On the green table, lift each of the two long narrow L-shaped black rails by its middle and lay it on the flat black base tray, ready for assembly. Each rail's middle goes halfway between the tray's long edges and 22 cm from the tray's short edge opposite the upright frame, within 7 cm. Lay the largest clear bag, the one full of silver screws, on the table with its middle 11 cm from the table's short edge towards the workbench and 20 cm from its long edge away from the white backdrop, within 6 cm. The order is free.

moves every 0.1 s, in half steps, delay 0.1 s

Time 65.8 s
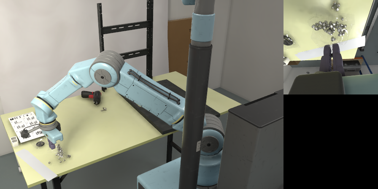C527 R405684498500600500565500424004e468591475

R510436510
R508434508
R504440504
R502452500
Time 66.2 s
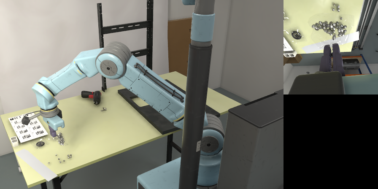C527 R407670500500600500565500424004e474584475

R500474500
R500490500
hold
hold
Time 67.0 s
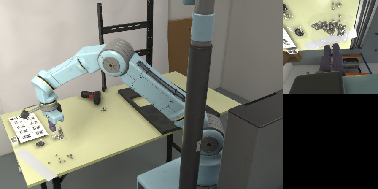C527 R407666500500600500565500424004e476581474

hold
hold
hold
hold
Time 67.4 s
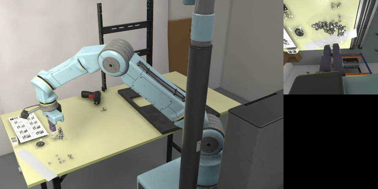C527 R407666500500600500565500424004e476581474

hold
hold
hold
hold
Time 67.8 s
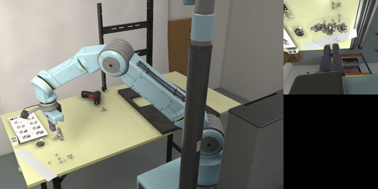C527 R407666500500600500565500424004e476581474

hold
hold
hold
hold
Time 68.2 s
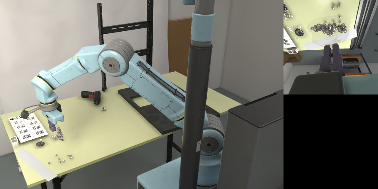C527 R407666500500600500565500424004e476581474

hold
hold
hold
hold
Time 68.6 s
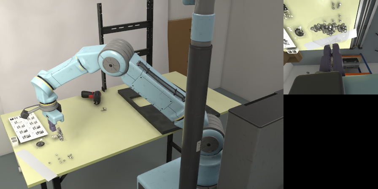C527 R407666500500600500565500424004e476581474

hold
hold
hold
hold
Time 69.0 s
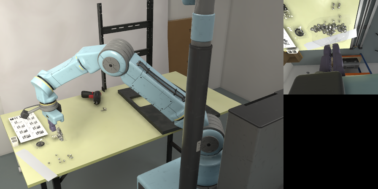C527 R407666500500600500565500424004e476581474

hold
hold
hold
hold
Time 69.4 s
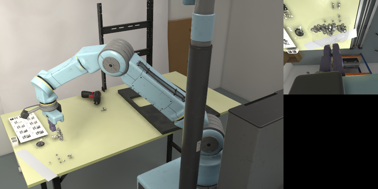C527 R407666500500600500565500424004e476581474

hold
R514500510
R530500524502500500500
R548498538
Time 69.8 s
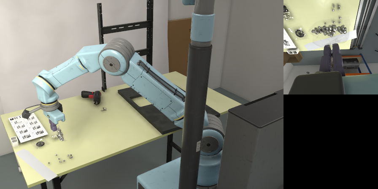C527 R409666502500600500565500424004e476581475

R558498547502500498500
R570498555504500498500
R579498561
R585498567504502498500
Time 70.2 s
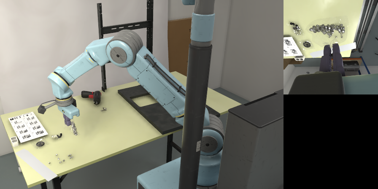C527 R422666513500600502566502425004e483575478

R585500569506502498500
R583500565506500498500
R585498567506500498500
R585498569506500498500
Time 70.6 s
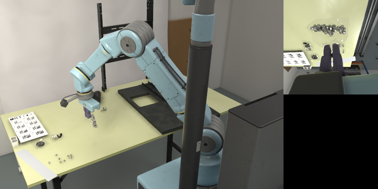C527 R441666528501600506565504424004e491569484

R583498567506500498500
R585498567506500498500
R585500567506500498500
R583500567506500498500
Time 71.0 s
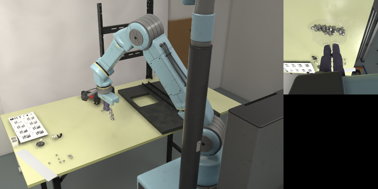C527 R459666543502599510566507425004e499565490

R585500569506500498500
R587498569508500498500
R585498567508500498500
R585498567506500498500
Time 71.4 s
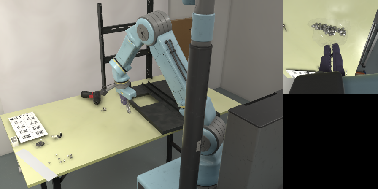C527 R478666558503599515566510425004e506563496

R585500569506500498500
R585500567508500498500
R585500567508500498500
R587498569506500498500
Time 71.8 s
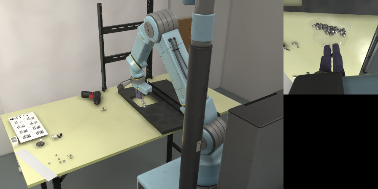C527 R496666573504598520566512426004e513563504

R585498569506500498500
R585498567508500500500
R585500567508500500500e546510542
R585500567506500498500e546512544
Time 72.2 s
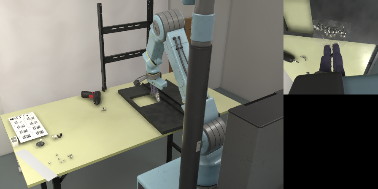C527 R515665588505597525566516426004e521564513

R583500567506500498500
R585498567
R585500565504502500500
R585500565506502500500
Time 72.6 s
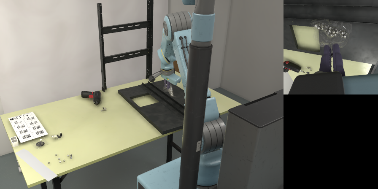C527 R533665603506596528566517427004e531568523

R585500565506500498500
R585500567
R585500569504500500500
R585500567
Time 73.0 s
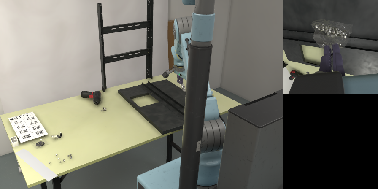C527 R551665618507595531566519427004e541573532

R585500565
R587500565
R585500565
R583500565
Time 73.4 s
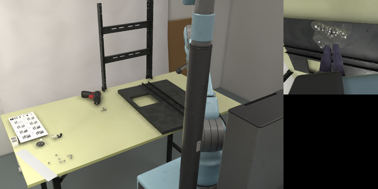C527 R570665633506595531566520428004e552583542

R581502565
R579508559
R572512553
R556530544
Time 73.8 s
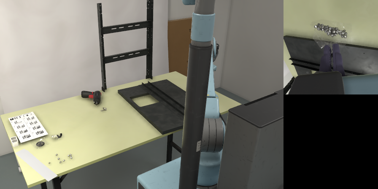C527 R587666646506595531566520428004e564599552

R544558534
R522576518
R502578502
R484568488
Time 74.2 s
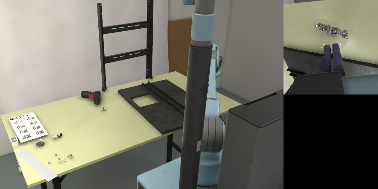C527 R595679652506595532566520428004e571616559

R476558482
R474546480
R474538480
R478528480
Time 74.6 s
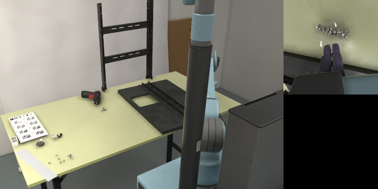C527 R590691649506594532566520428004e568615559

R480524482
R486514488
hold
R500502500
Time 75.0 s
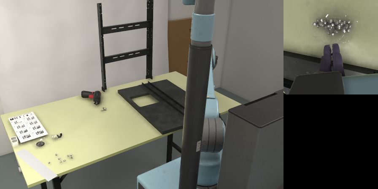C527 R586695645506594532566520428004e566612558

hold
hold
hold
hold
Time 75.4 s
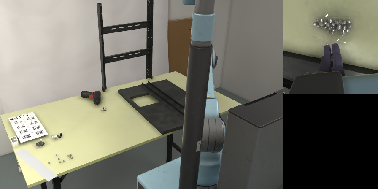C527 R587696645506595532566520428004e566612558

hold
hold
R500500500500500500530
hold
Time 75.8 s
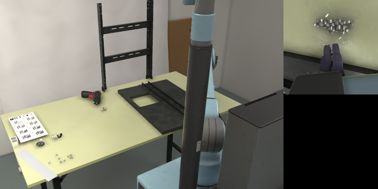C527 R587696645506595532566520428004e566612558

hold
hold
hold
hold
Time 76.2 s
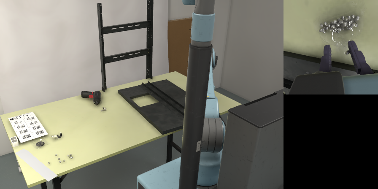C527 R587696645506595532566520428034e566612558

hold
hold
hold
R496476494
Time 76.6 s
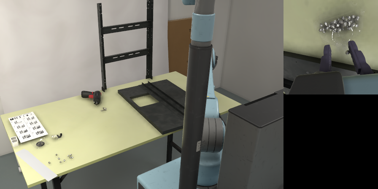C527 R587696645506595532566520428034e566612558

R492448486
R490424476
R490412470
R492410468
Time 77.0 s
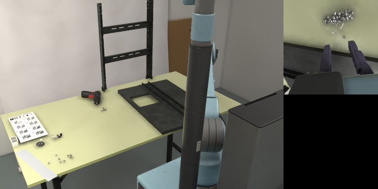C527 R585683642507594532566520428034e564604555

R496420470
R502438474
R504450478
R502472488
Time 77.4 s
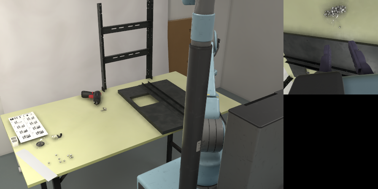C527 R585667635506594532566520428034e563590547

R500492496
hold
hold
hold
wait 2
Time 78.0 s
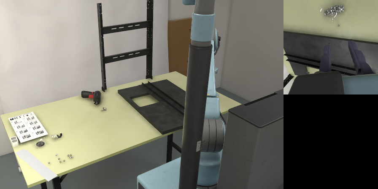C527 R585665634506595532566520428034e562587545

hold
hold
hold
hold
hold
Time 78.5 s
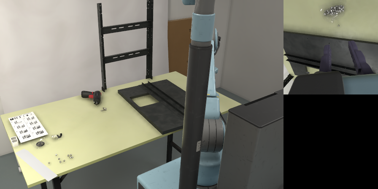C527 R585665634506595532566520428034e562587545

hold
hold
hold
hold
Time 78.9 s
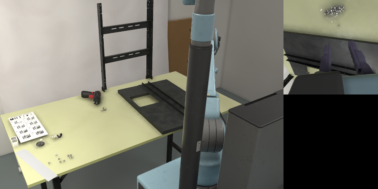C527 R585665634506595532566520428034e562587545

hold
hold
hold
hold
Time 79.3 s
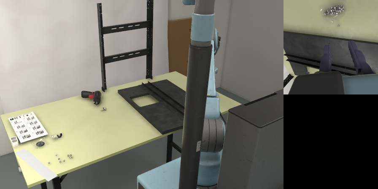C527 R585665634506595532566520428034e562587545

done
